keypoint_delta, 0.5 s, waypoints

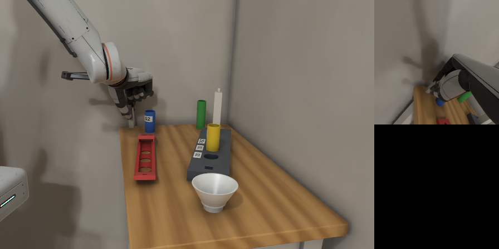R -169 246 950, 8 89 44, 16 -45 88, 2, tips 21 48 176, 23 81 178, 9 62 99, -14 57 88, -30 57 79. Camera 313, 1 29 96, 100 -4 0

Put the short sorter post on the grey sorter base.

R534435451500498505499502497t501510497i501493498m500500492r499501494l500502494
